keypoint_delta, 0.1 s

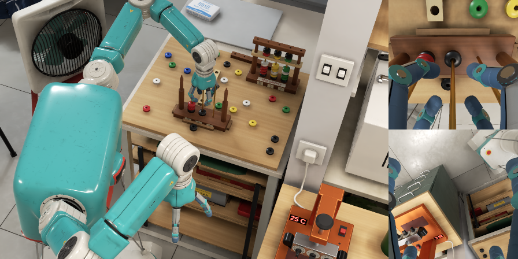R -9 1152 736, 0 100 0, 6 0 100, 126, tips 0 -73 123, 72 0 123, 0 72 123, -72 0 123. L 69 1474 1415, 1 100 3, 91 -2 40, 41, tips 0 27 123, 27 0 123, 0 -27 123, -27 0 123. Base. Camera 2349, 2 76 65, 100 -3 0

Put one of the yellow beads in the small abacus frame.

R500500500 L501497500503500502495500498t500500500i500500500m500500500r500500500 B500500500
